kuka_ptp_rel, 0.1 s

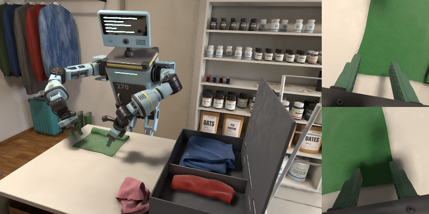R joints 112 31 -110 78 120 -55 125, 559 -111 865, -7 46 -89, 100 1 -8, 44. L joints 119 28 -120 77 131 -50 121, 562 111 872, -7 -46 -88, -100 -1 9, 45. Torso joints 437. Base. Camera 1455 673 1467, -89 -28 -35, -31 95 4

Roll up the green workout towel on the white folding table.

R: PTP_REL {A1 -0.82, A2 -0.69, A3 0.21, A4 -1.63, A5 0.06, A6 -0.20, A7 -0.86}
L: PTP_REL {A1 -0.74, A2 -0.79, A3 0.00, A4 -1.47, A5 -0.32, A6 -0.12, A7 -0.38}
